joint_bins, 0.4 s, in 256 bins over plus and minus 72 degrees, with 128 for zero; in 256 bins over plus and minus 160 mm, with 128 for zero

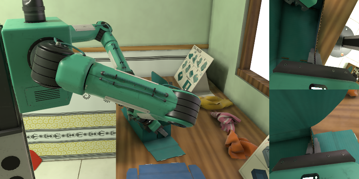R joints 70 29 -114 111 -164 77 -69, 545 -101 26, 66 -5 -75, -7 -100 0, 3. L joints 88 31 -125 114 75 -42 -7, 443 73 47, -3 -28 -96, -100 6 2, 2. Torso joints 691. Base. Camera 16 -983 674, 36 85 -38, 92 -40 -1

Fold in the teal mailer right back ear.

128 128 128 128 128 128 128 11 128 128 128 128 128 128 128 1 128 128 128 128
